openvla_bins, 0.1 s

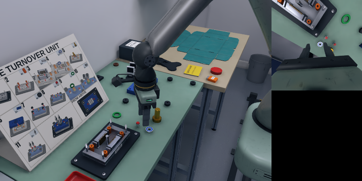R 26 88 832, -1 84 54, -21 -53 82, 47. Base. Camera 1467, 1 -84 -54

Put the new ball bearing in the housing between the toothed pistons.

133 133 137 128 138 136 110 128 128 128
